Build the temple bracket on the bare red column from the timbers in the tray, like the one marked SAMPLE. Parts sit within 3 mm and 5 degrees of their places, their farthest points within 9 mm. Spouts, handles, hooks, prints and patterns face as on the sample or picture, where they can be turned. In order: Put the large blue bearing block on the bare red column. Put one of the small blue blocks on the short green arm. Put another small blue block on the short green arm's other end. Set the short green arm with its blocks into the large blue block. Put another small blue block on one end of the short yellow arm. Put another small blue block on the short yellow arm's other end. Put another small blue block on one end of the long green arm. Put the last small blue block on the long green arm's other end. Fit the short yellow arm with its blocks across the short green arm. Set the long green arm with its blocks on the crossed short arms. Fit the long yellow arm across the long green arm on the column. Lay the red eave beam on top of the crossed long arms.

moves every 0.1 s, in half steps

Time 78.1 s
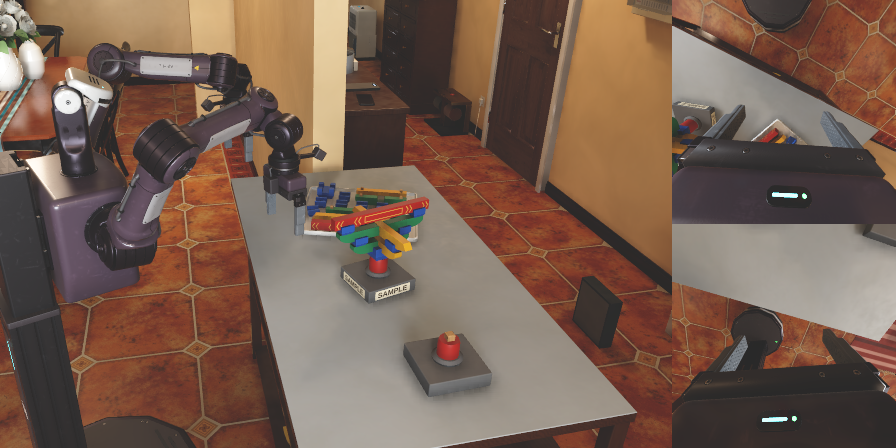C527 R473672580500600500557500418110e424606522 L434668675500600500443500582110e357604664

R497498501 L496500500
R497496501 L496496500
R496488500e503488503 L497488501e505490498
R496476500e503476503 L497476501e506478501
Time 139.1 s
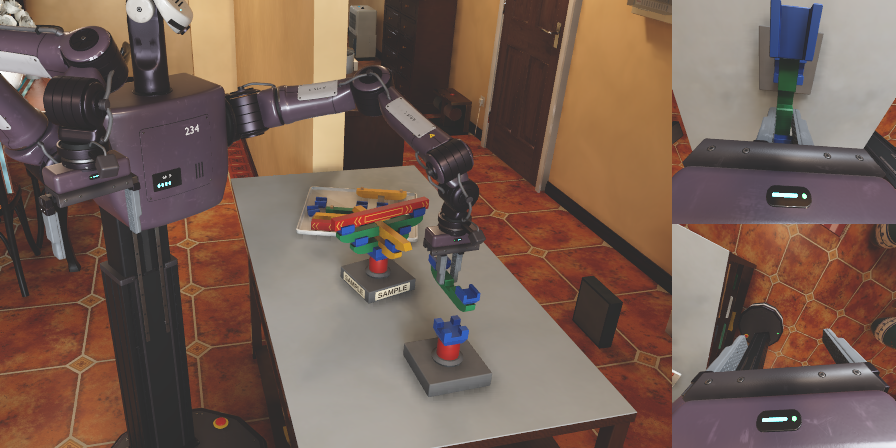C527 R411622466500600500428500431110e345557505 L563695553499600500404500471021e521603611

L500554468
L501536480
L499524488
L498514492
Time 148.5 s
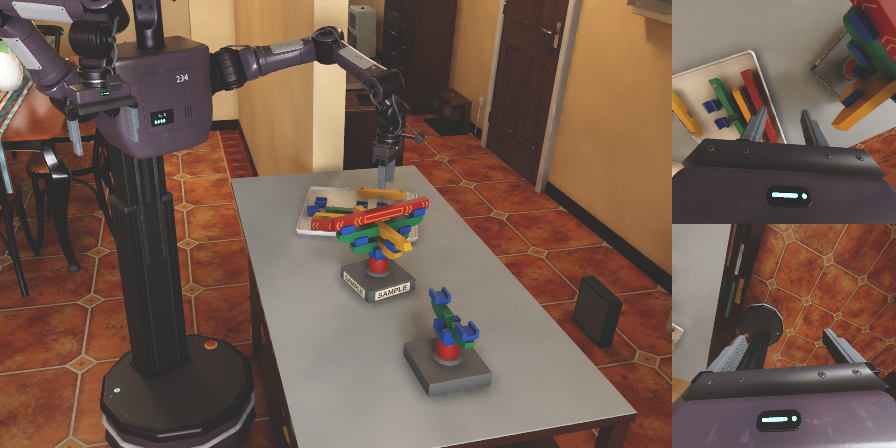C527 R384622565500600500427500432110e319557605 L538692680500600500456500410049e495605737

L505558590500484500500
L505558588500484498500
L503556590500486498500
L501556592500486500500
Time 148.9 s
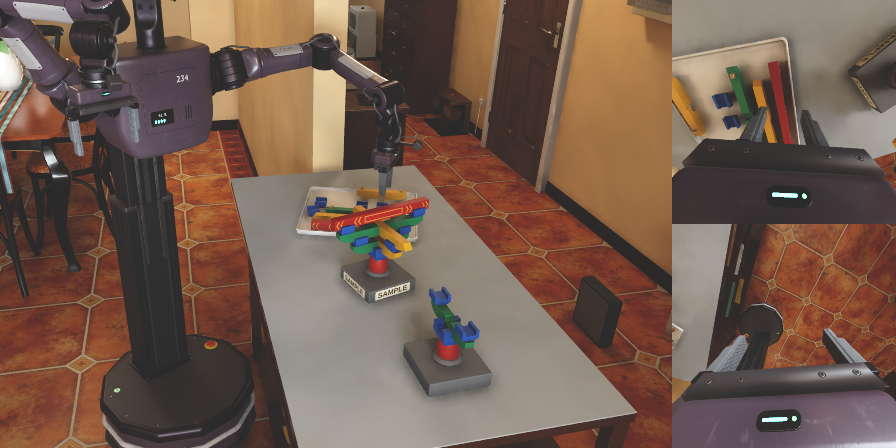C527 R384622565500600500427500432110e319557605 L540705700500600500467500406049e491613751

L503556592500486500500
L505556590500484500500e483530533
L505556590502484500500e485526529
L505554588502486498500
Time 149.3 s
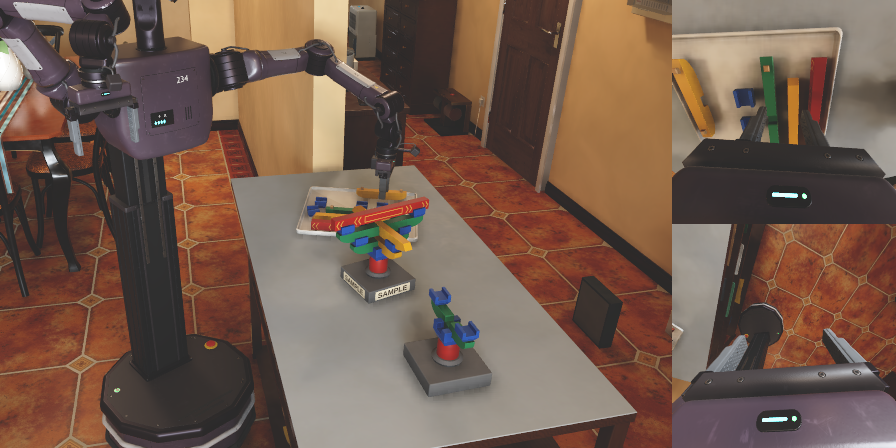C527 R384622565500600500427500432110e320557606 L542719721499600500478500402049e486620759

L503550582500486498500
L501544574500488500500
L502532554500492500500
L501520534500494498500
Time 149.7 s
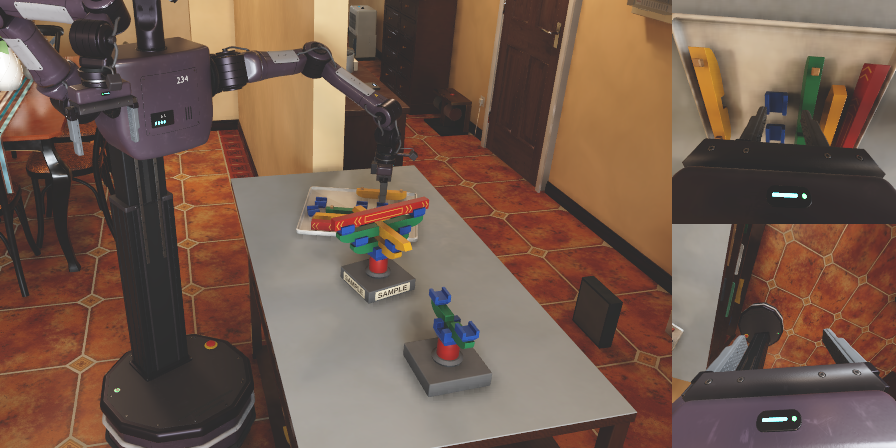C527 R384622565500600500427500432110e320557606 L543729737499600500487500401049e484622762

R496500500 L499510518
L498504510
hold
hold
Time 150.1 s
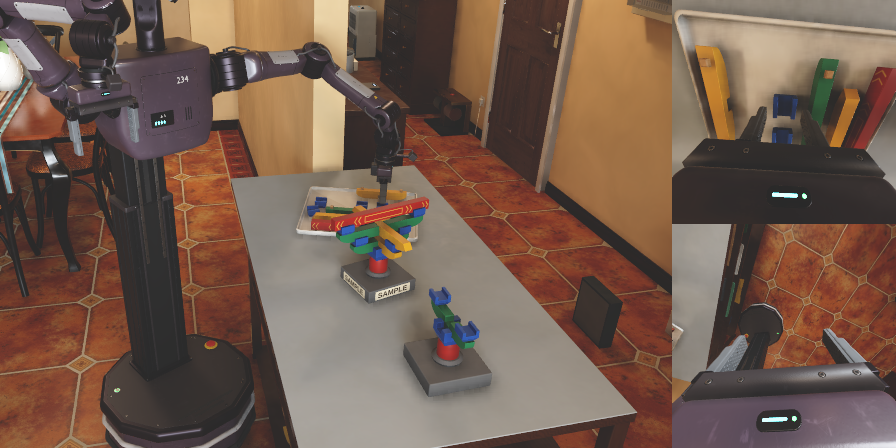C527 R384622565500600500427500432110e320557606 L543731739500600500488500401049e483622763

hold
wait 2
L496496498
hold
hold
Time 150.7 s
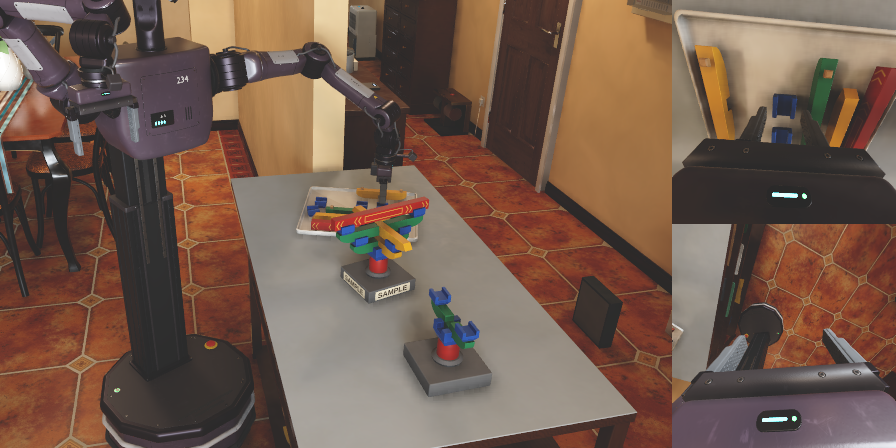C527 R384622565500600500427500432110e320557606 L543731739500600500488500401049e483622763

hold
R496502500 L498512500500498500500
L498526498
L496530498
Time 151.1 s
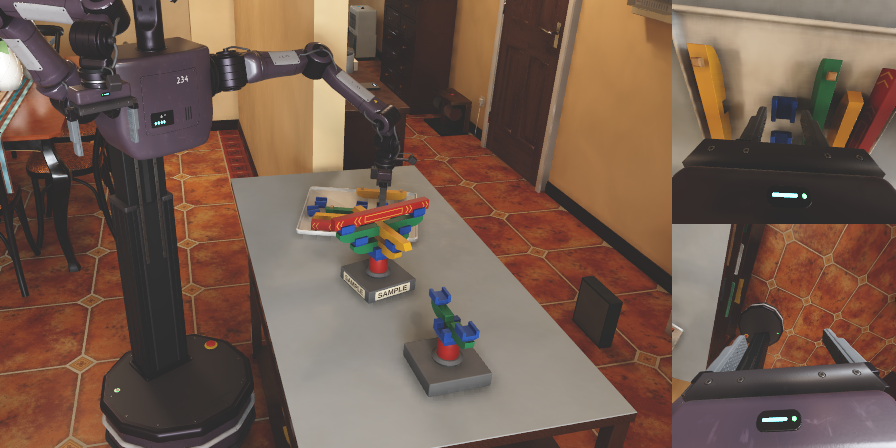C527 R384623565500600500427500432110e320558606 L543735739500600500489500401049e485622761

L496526496e511508482
L496518498e506510488
R496498502 L496510500500500500460e504508490
L498504500500500500460
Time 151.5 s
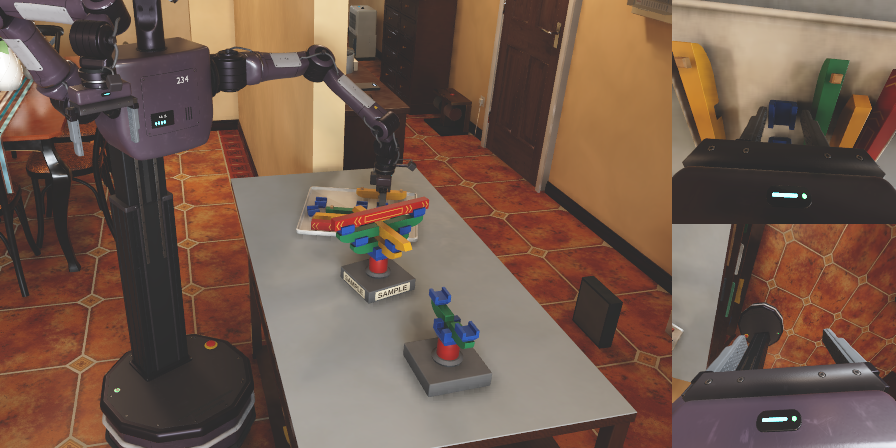C527 R384622565500600500427500432110e320558606 L543739738499600500489500401049e486624759

L498500500500500500460
L498498500
R496500500 L498498500500500498462
hold
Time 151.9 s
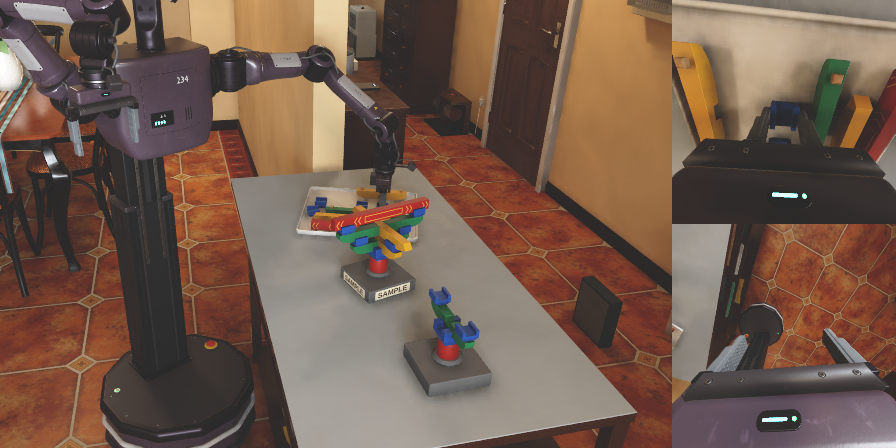C527 R384622565500600500427500432110e320558606 L543739738500600500489500401037e486624759

hold
hold
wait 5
L500484504
L504468510
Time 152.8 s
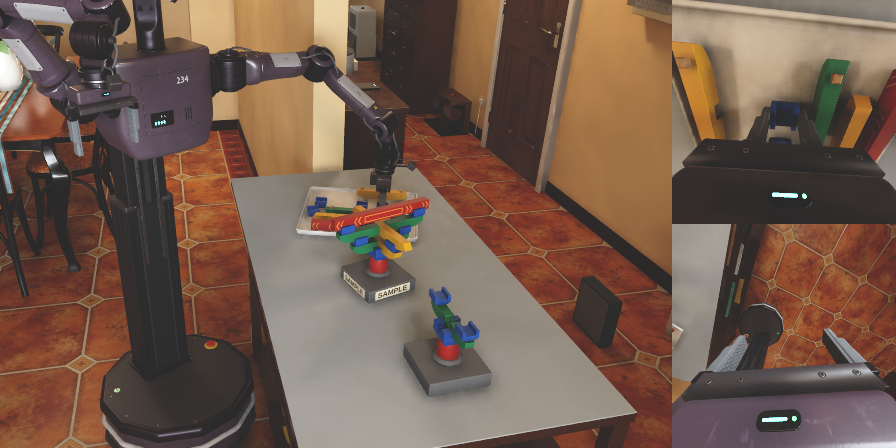C527 R384622565500600500427500432110e320558606 L543738739500600500489500401037e486624759

L513454524
L527448543
L542458561
L550472572
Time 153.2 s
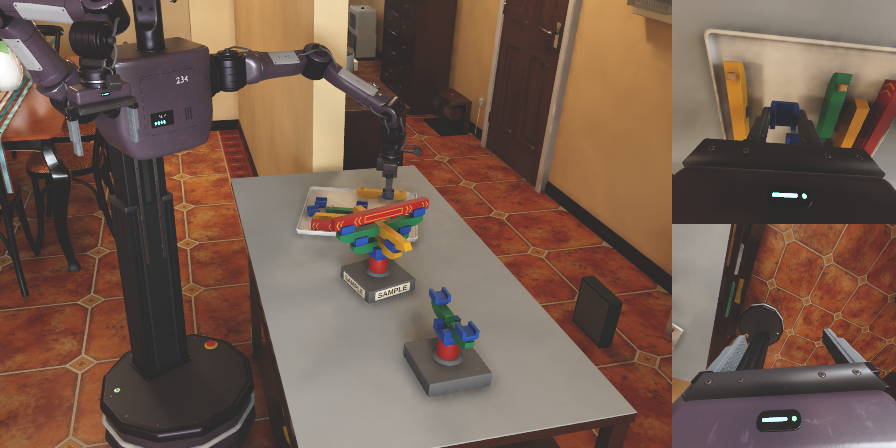C527 R384622565500600500427500432110e320558606 L549728748500600500489500401037e485623761

L550486570500500500500
L542496561
L530500545
R494500500500500498500 L519502531
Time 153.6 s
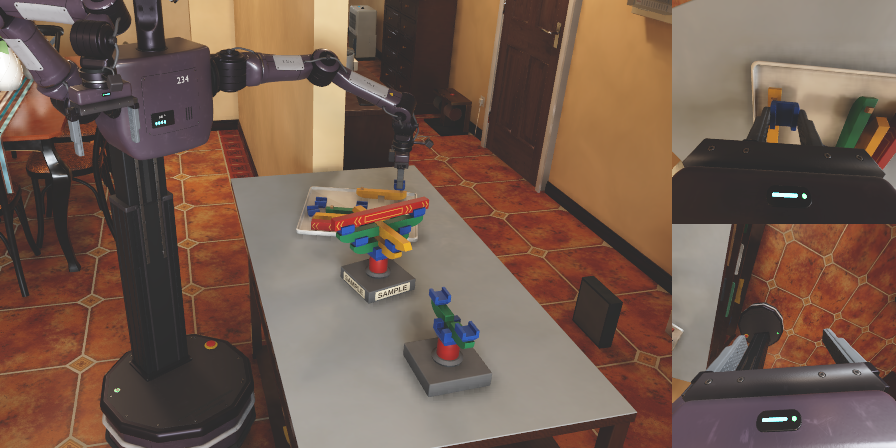C527 R384622565500600500427500432110e320558606 L559727761500600500489500401037e490626751

L509504518
L504502510
L498502506
L496502500
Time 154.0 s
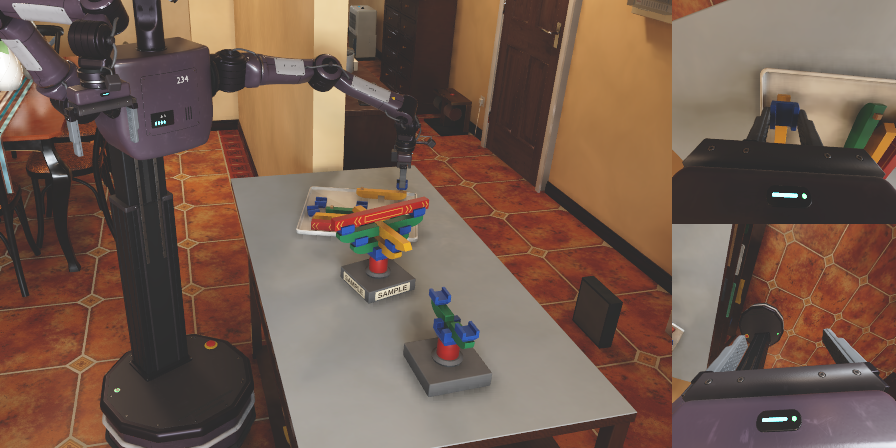C527 R384623565501600500427501432110e319558605 L561728764500600500489500401037e492628748

L496500500
hold
hold
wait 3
L496496498
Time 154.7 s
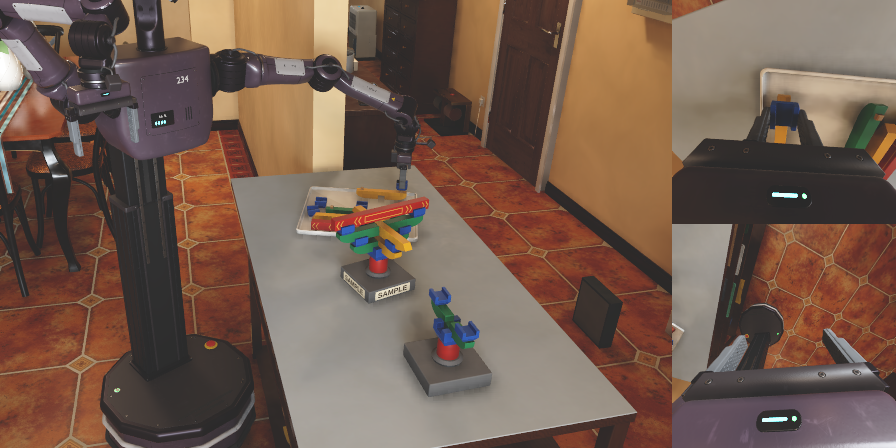C527 R384623565501600500427501432110e319558605 L561729764500600500489500401037e492628748

hold
hold
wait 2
L494500502
L494502502
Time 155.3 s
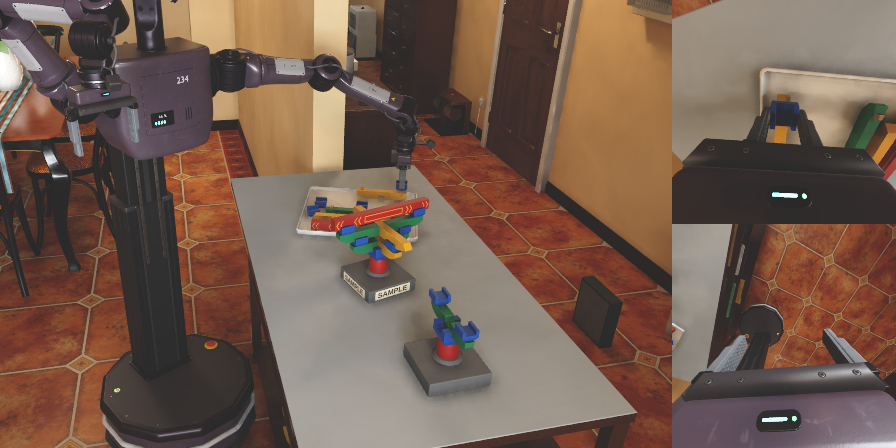C527 R384623565501600500427501432110e319558605 L561729764500600500489500401037e492628748

L496504500
L496506498
L494506500
L494506500
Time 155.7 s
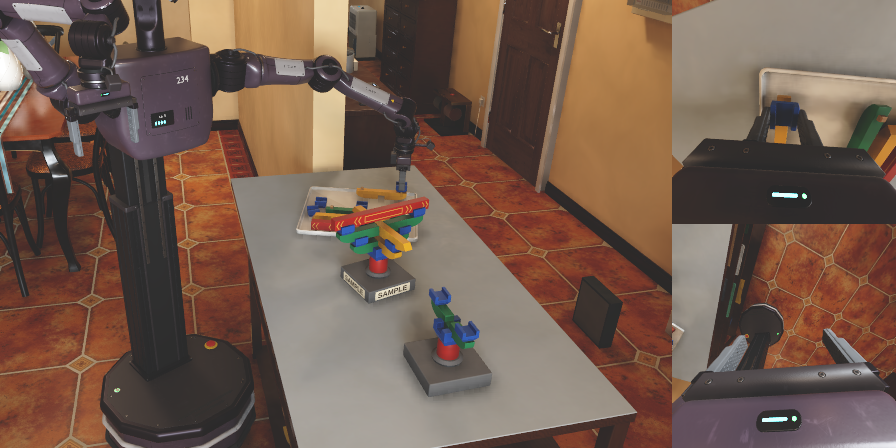C527 R384623565501600500427501432110e319558605 L561731764500600500489500401037e492629748

L492508500
L492510498
L492510500
L492510500
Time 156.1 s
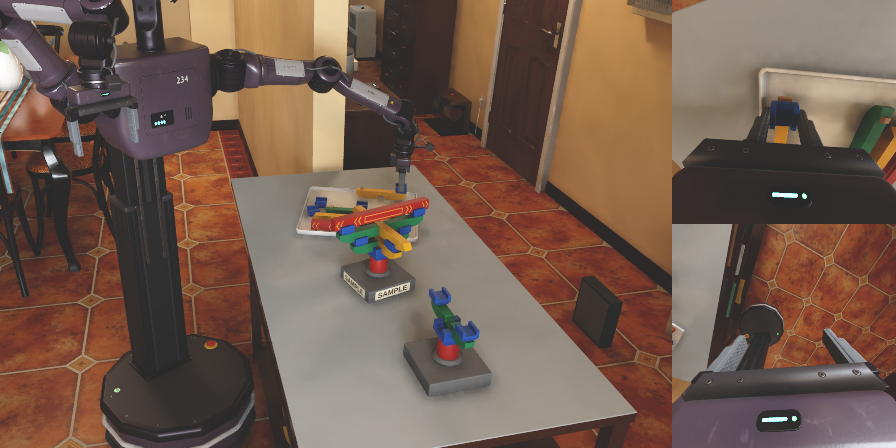C527 R384623565501600500427501432110e319558605 L561732764501600500489500401037e492630748

hold
hold
L492506500500500502500
hold
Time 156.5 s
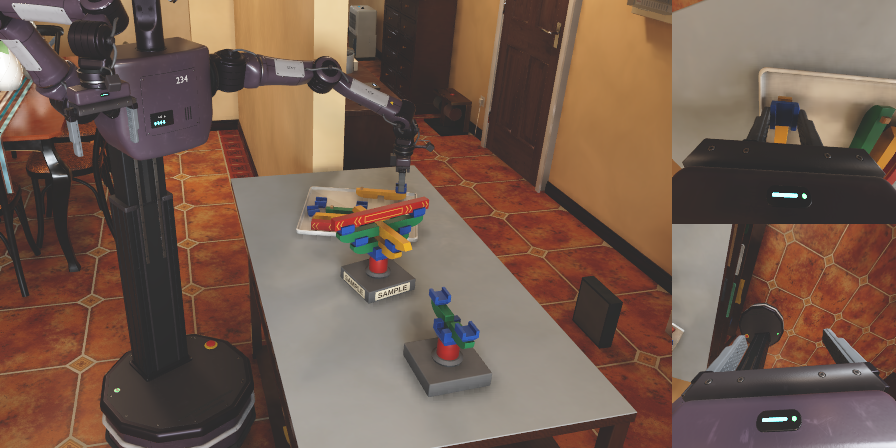C527 R384623565501600500427501432110e319558605 L561732764500600500489500401037e492630747

hold
L494502500500500500511
L496498498
hold
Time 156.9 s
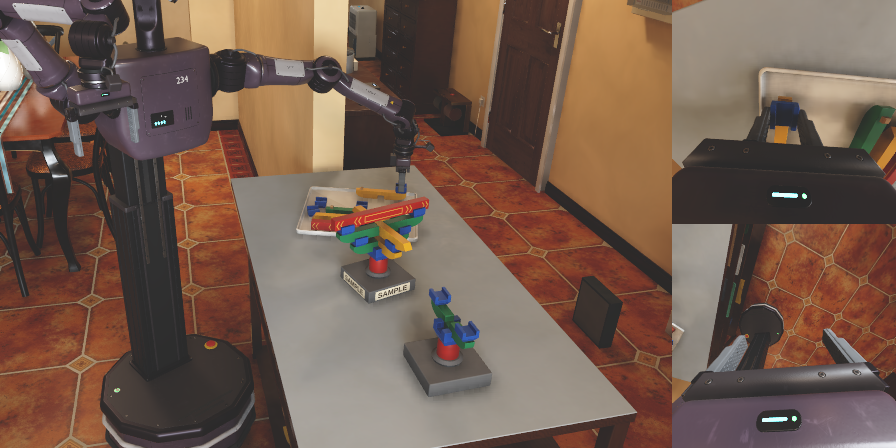C527 R384623565501600500427501432110e319558605 L561732764500600500489500401037e492630748

hold
L496498500
hold
hold
hold
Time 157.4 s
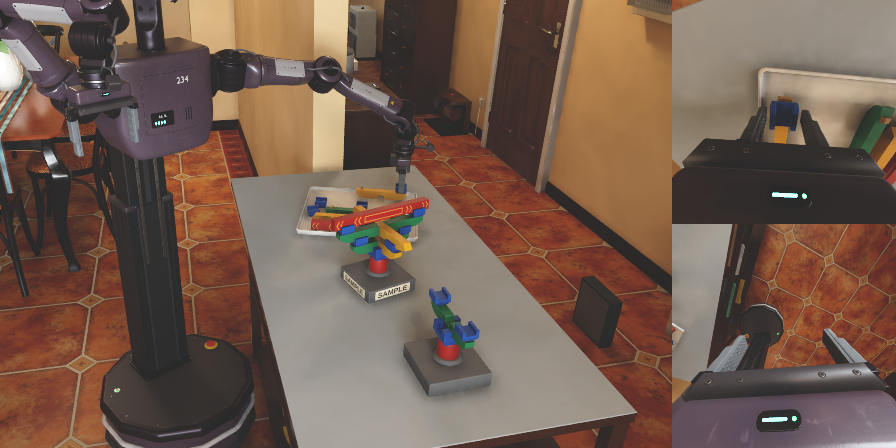C527 R384622565501600500427501432110e319558605 L561732764500600500489500401048e492630748

L494478498
L486462494
L467460481
L447468468
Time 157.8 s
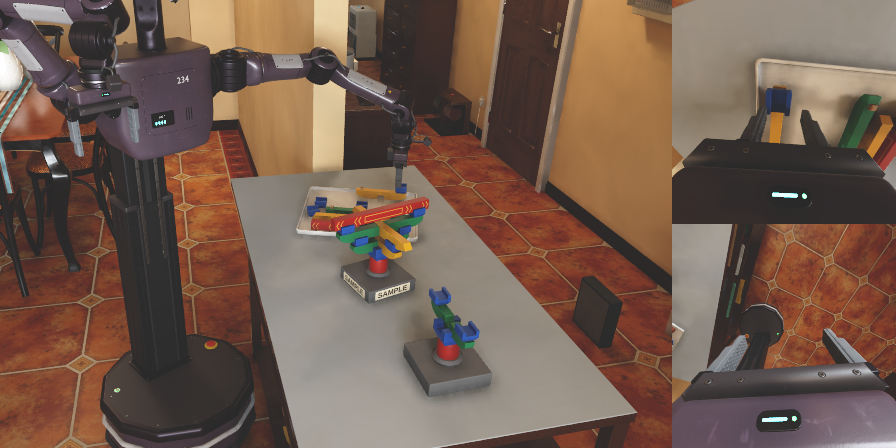C527 R384623565501600500427501432110e319558605 L556726761500600500489500401048e488624755

L429482456
L418496447
L416508443
L418516443
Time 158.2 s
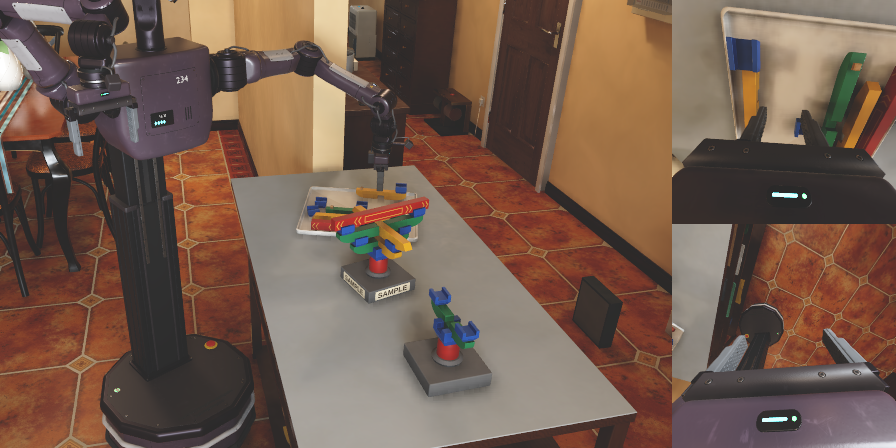C527 R384622565501600500427501432110e319558605 L539726750501600501489501401048e477623770

L426520449
L437518460498502502500
L453514472
L471508483
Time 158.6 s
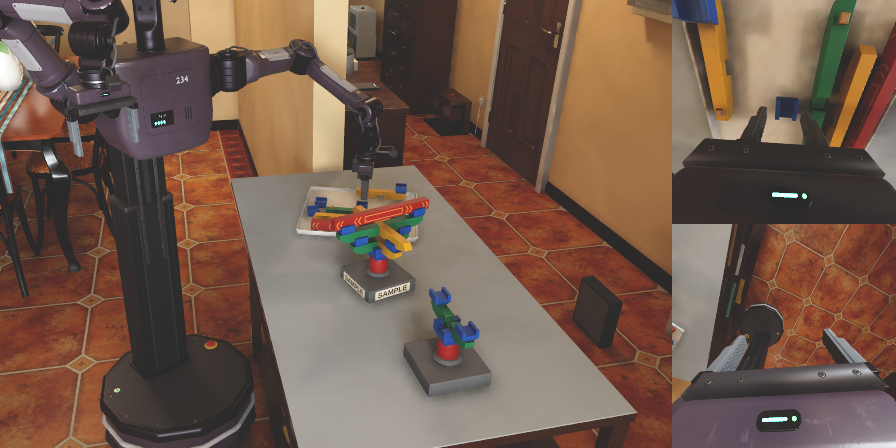C527 R384623565501600500427501432110e319558605 L527729742500600500489500401048e472623775

L482504491
L488502494
hold
hold
hold
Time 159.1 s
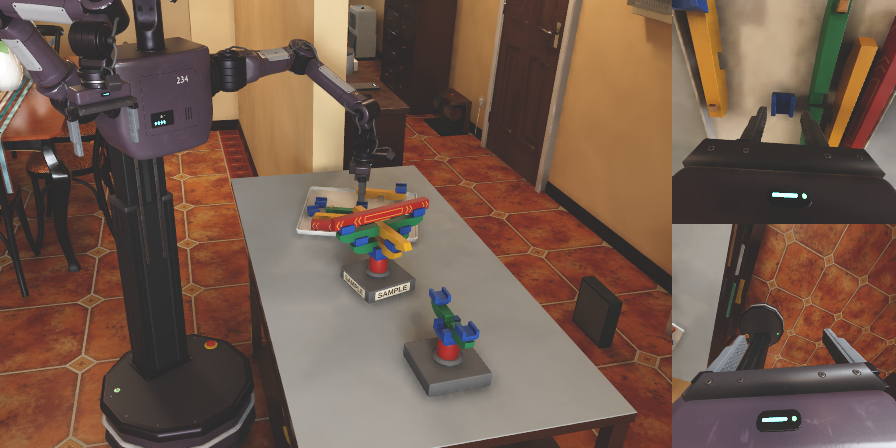C527 R384623565501600500427501432110e319558605 L525730740500600500489500401048e472623775

hold
hold
L500498500
hold
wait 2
